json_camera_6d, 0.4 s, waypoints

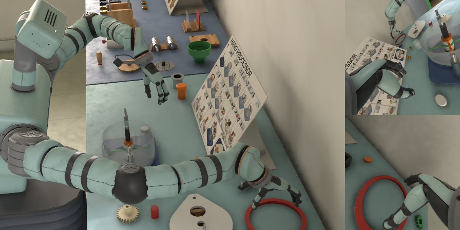R 274 240 1482, 4 84 55, 99 -12 11, 81, tips 13 -17 100, 18 96 100, 3 97 101. L -56 -57 1813, 4 84 54, -74 -34 58, 40, tips 13 -13 105, 20 -66 106, 5 -65 106. Base. Camera 1082, -4 -84 -55
{"right": {"position": [0.274, 0.240, 1.482], "rotation": [-0.154, -0.535, 0.831, 0.987, -0.115, 0.108], "gripper": 0.081, "thumb": [0.013, -0.017, 0.100], "index": [0.018, 0.096, 0.100], "middle": [0.003, 0.097, 0.101]}, "left": {"position": [-0.056, -0.057, 1.813], "rotation": [-0.672, 0.423, -0.608, -0.740, -0.342, 0.580], "gripper": 0.040, "thumb": [0.013, -0.013, 0.105], "index": [0.020, -0.066, 0.106], "middle": [0.005, -0.065, 0.106]}, "base": [0.000, 0.000, 0.000]}

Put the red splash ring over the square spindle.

{"right": {"position": [0.275, 0.265, 1.499], "rotation": [-0.154, -0.533, 0.832, 0.987, -0.119, 0.106], "gripper": 0.081, "thumb": [0.013, -0.017, 0.100], "index": [0.018, 0.096, 0.101], "middle": [0.003, 0.098, 0.101]}, "left": {"position": [-0.055, -0.057, 1.813], "rotation": [-0.665, 0.427, -0.613, -0.746, -0.338, 0.574], "gripper": 0.041, "thumb": [0.013, -0.012, 0.105], "index": [0.020, -0.066, 0.106], "middle": [0.005, -0.066, 0.106]}, "base": [0.000, 0.000, 0.001]}
